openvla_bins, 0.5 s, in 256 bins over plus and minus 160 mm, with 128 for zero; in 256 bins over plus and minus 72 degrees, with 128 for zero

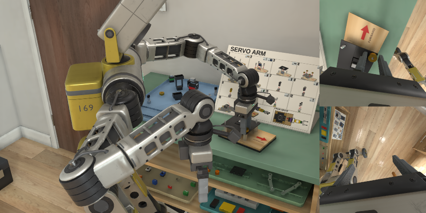R 95 183 991, 6 88 46, 9 46 -88, 110. L 326 84 1539, 6 88 46, -54 42 -73, 32. Base. Camera 876, -6 -88 -46

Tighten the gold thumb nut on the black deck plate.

128 128 128 128 128 128 255 128 128 128 122 39 81 75 128 128 128
